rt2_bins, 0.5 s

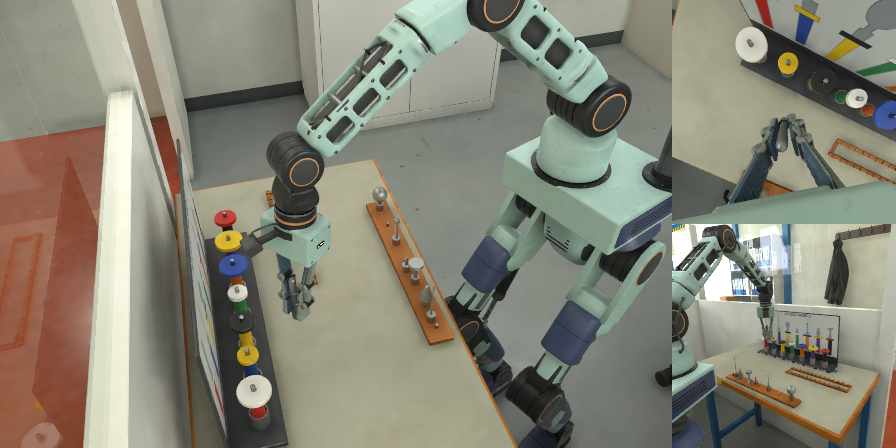R 627 -56 157, 11 4 -99, 35 -94 0, 17. Base. Camera 922 559 946, -39 -63 -67, -83 56 -4

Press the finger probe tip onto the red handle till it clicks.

0 204 170 134 130 127 107 255 128 128 128
